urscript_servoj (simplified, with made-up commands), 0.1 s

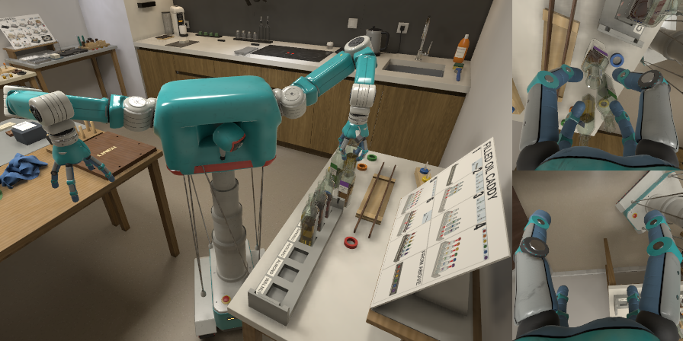R joints 76 100 -52 122 115 -99 -46, 331 -392 1140, 0 0 -100, 0 100 0, 126, tips 0 -73 123, 72 0 123, 0 72 123, -72 0 123. L joints 60 129 -58 139 -65 76 -38, 235 443 1071, 0 0 -100, 42 -91 0, 52, tips 0 32 123, 32 0 123, 0 -33 123, -32 0 124. Torso joints 472. Base. Camera 1072 -31 1627, -81 13 -57, 17 99 -2
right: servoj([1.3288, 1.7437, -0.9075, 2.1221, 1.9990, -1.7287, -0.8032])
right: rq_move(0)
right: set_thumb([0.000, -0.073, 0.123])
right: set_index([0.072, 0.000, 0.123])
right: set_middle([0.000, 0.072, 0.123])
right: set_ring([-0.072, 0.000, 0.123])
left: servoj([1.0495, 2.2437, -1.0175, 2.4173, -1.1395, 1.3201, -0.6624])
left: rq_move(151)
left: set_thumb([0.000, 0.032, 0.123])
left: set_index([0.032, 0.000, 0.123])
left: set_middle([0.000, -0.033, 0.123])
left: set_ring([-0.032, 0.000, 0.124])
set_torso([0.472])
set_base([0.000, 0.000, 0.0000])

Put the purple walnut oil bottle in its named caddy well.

left: servoj([1.0162, 2.2308, -1.0558, 2.4204, -1.1891, 1.2682, -0.6626])
left: rq_move(169)
left: set_thumb([0.000, 0.027, 0.123])
left: set_index([0.027, 0.000, 0.123])
left: set_middle([0.000, -0.029, 0.123])
left: set_ring([-0.026, 0.000, 0.124])
set_base([0.000, 0.000, 0.0001])
